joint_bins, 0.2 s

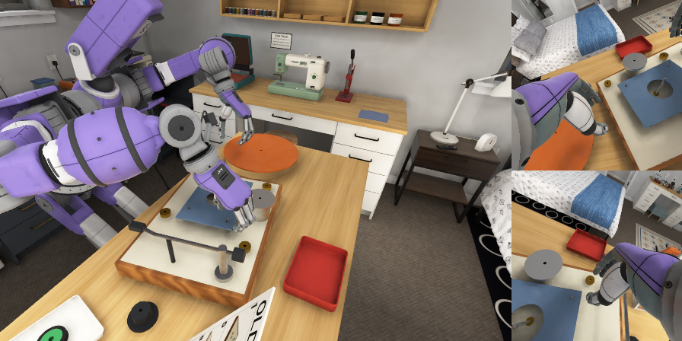R joints 137 55 -92 92 83 -77 57, 595 -248 1024, -13 22 -97, 95 -25 -18, 41, tips 15 20 124, 21 74 126, 4 77 125, -12 77 122. L joints 145 40 -93 113 87 -76 80, 496 44 1044, -17 -21 -96, -99 1 17, 46, tips 15 -18 125, 21 -77 126, 4 -80 126, -13 -78 122. Torso joints 355. Base. Camera 741 -649 1423, -19 80 -56, 97 25 3

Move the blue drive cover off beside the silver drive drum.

135 129 122 132 135 117 168 97 128 127 128 128 128 128 128 128 128 128 128 128 128 116 127 119 133 116 173 96 128 129 128 128 131 128 128 129 128 128 129 128 127 128 128 128
